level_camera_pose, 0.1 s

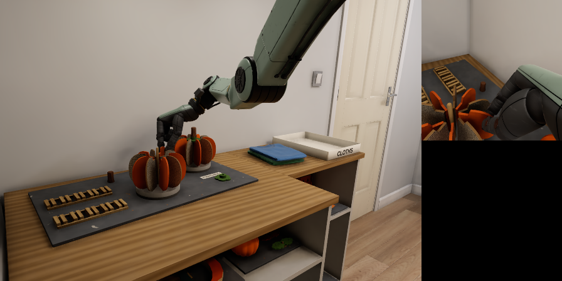R -146 257 924, -18 89 -42, -93 -3 36, 0, tips 19 46 149, 22 65 151, 8 53 80, -13 50 71. Base. Camera 386, 1 24 97, 100 -2 0
R463564481482589458407497536000t500500500i500500500m500500500r500500500 B500500500

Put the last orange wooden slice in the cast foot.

R463566481482589458407497536000t500507498i501493498r500499501
